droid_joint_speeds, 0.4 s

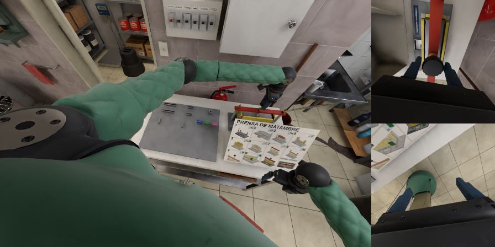R joints -5 55 -26 138 44 -97 52, 411 -305 162, 0 0 -100, 0 -100 0, 110. L joints 69 10 -83 74 69 -87 165, 835 -136 216, 0 0 -100, 98 20 0, 56. Torso joints 931. Base. Head 29 57. Camera 124 28 856, 47 26 -84, 48 -88 -1

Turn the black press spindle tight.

[0.00, 0.00, 0.00, 0.00, 0.00, 0.00, 0.00, 0.00, 0.00, 0.00, 0.00, 0.00, 0.00, 0.00, 0.00, 0.67, 0.000, 0.000, 0.000, 0.000, 0.00, 0.00]
